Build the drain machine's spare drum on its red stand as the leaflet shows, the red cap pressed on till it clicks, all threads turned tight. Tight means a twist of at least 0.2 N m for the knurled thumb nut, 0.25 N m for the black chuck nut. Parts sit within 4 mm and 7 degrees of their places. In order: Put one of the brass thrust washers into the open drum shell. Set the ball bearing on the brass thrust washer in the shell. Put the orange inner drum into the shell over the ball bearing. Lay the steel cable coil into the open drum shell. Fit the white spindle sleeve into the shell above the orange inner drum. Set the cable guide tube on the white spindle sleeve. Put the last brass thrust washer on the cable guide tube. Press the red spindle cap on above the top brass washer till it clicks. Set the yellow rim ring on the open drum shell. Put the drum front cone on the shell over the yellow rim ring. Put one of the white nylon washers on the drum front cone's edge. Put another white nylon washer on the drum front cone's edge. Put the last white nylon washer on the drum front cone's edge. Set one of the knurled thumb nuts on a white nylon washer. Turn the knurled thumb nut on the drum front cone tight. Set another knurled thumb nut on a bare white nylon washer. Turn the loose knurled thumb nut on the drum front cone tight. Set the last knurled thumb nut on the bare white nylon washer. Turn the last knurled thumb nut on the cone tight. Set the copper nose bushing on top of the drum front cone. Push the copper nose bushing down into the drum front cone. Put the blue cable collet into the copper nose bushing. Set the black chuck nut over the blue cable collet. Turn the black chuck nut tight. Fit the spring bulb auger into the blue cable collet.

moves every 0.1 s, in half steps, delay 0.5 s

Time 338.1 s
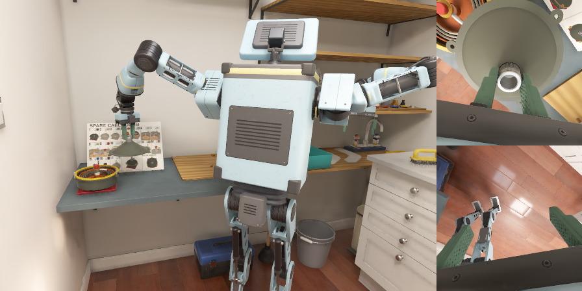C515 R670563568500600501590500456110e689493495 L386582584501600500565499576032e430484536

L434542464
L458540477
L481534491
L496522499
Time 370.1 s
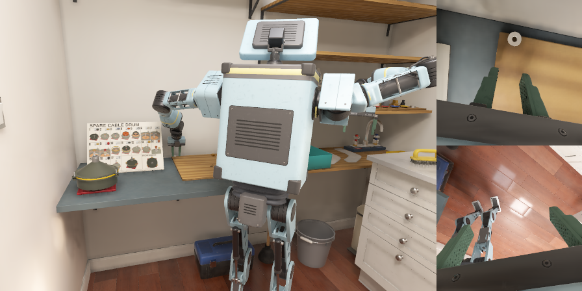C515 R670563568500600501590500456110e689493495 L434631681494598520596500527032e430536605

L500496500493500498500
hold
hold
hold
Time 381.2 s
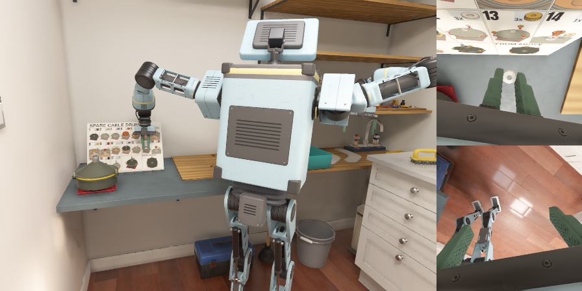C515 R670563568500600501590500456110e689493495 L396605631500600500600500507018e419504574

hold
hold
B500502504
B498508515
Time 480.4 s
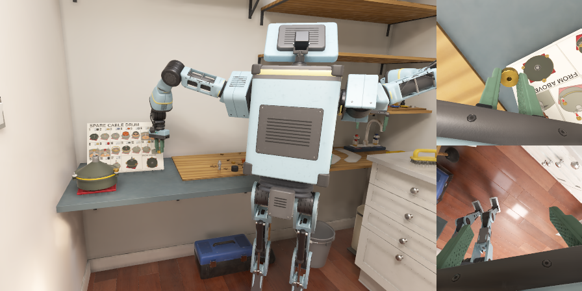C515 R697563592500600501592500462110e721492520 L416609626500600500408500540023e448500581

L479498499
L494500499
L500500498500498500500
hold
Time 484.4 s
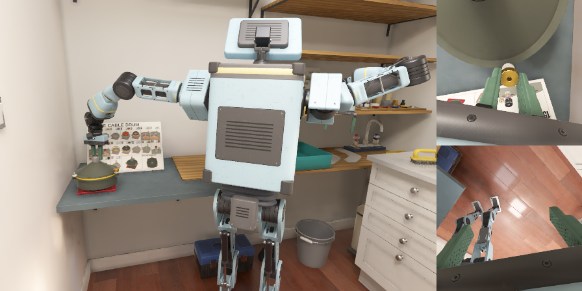C515 R650563578500600501595500468110e679492508 L345612591500600500401500514023e400515556

hold
L502498502
hold
L502500500
L500504500
L500508500
L500510500
L500510500
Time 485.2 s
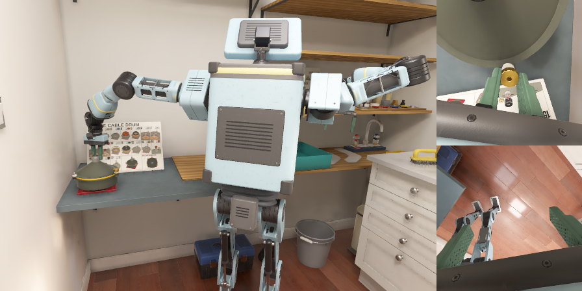C515 R650563578500600501595500468110e679492508 L345611591500600500401500514023e400514556

L500508500
L500506500
hold
hold
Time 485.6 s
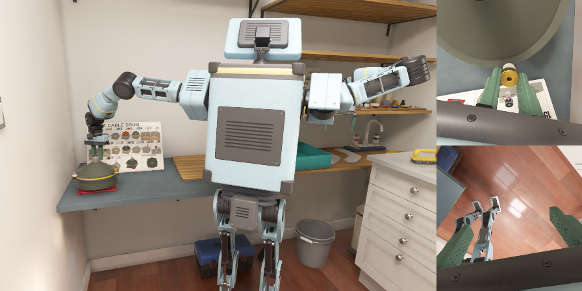C515 R650563578500600501595500468110e679492508 L345612591500600500401500514023e400515556

L500502502500544500500
L500502500500590500500
L502502500500608498500
L502502500500608498500
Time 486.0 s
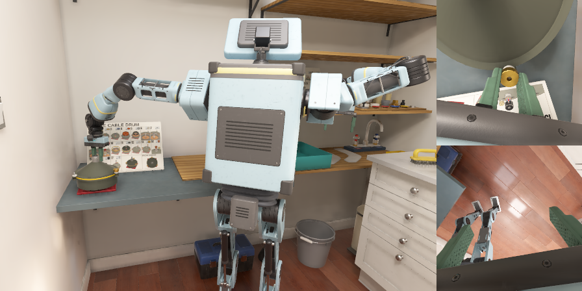C515 R650563578500600501595500468110e679492508 L345614591500600500401500514023e400516557

L502502500500608498500
L502504500500604498500
L502504502500578498500
L500502502500552498500
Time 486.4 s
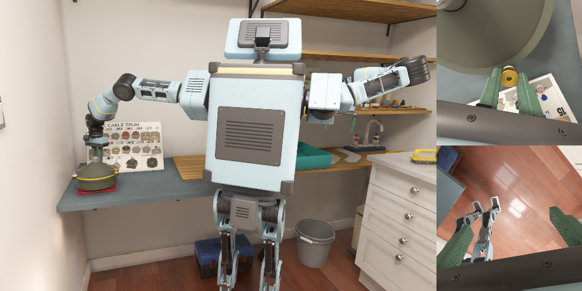C515 R650563578500600501595500468110e679492508 L345614591500600500410500544023e399516556

L500502502500540498500
L500502502500536498500
L500502502500534498500
L500502502498540498500
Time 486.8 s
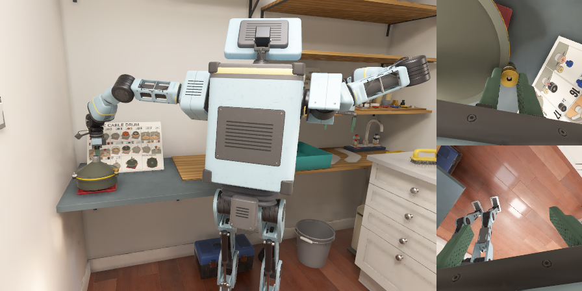C515 R650563578500600501595500468110e679492508 L345614590499600500469500595023e399518553

L500502502498566498500
L500504502500592498500
L500504502500604498500
L500504502500608498500
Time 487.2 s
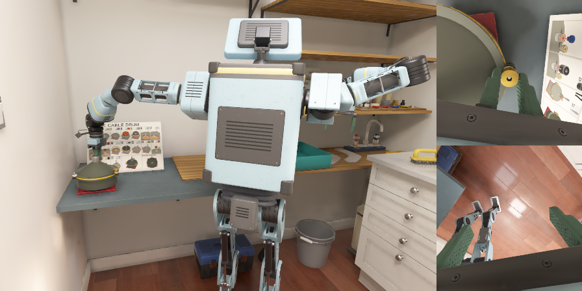C515 R650563578500600501595500468110e679492508 L345614590499600500502500600023e399519552

L500504502500610498500
L501504504500610498500
L501504504500610498500
L501504504500608498500
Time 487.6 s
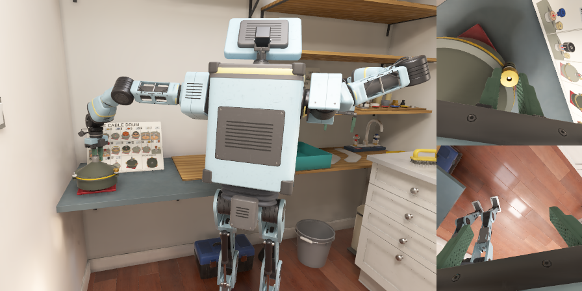C515 R650563578500600501595500468110e679492508 L345614590500600500548500588023e399520551

L503504504500608498500
L503504504500608498500
L503504504500610498500
L503504504499610496500
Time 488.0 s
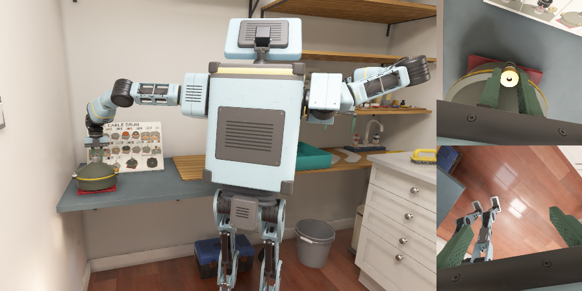C515 R650563578500600501595500468110e679492508 L345614590499600500597501526023e399523548

L503504504499610496500
L503502506500608498500
L503502506500610498500
L503502504500594498510
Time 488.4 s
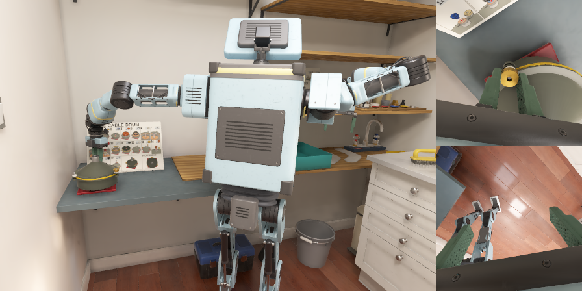C515 R650563578500600501595500468110e679492508 L345614590499600500586501449023e398525546

L503502504500518498500
L502500502500436498500
L500498500500394500500
L500500498500388502500
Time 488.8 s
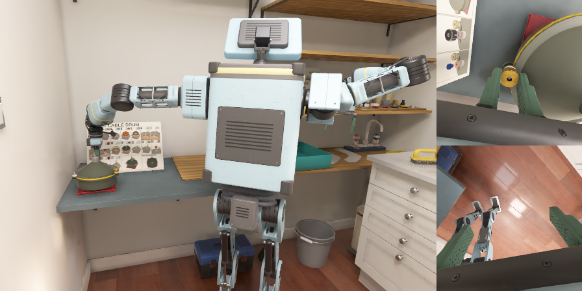C515 R650563578500600501595500468110e679492508 L345614590499600500522500402023e399527545

L500500500500388502500
L500500500500388500500
L500500500500388500500
L500500498500388500500
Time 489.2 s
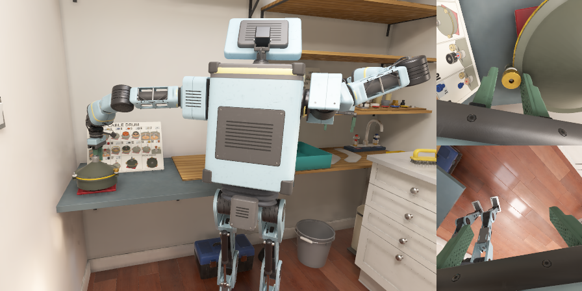C515 R650563578500600501595500468110e679492508 L345614591500600500506500400033e399528545

L500500500500388500500
L500500500500386502500
L500500500500388502500
L500500500500388500500
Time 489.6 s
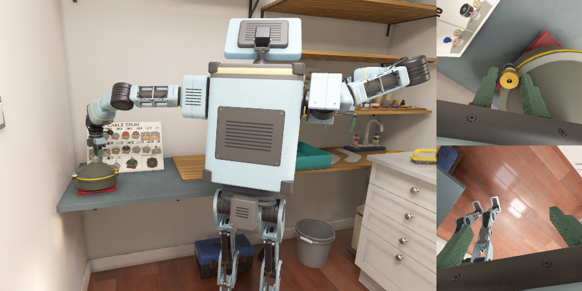C515 R650563578500600501595500468110e679492508 L345614591500600500578500437033e399526546

L500500500500388500500
L500500500500388500500
L500500500500388502500
L500500498500388502500
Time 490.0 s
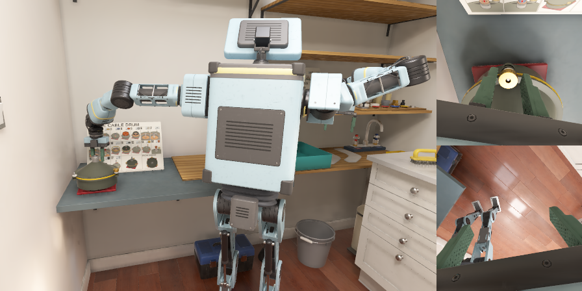C515 R650563578500600501595500468110e679492508 L345614591500600500599500516033e398523548

L500500498500390500500
L500498500500388500500
L500500502500386502500
L500500500500388502500
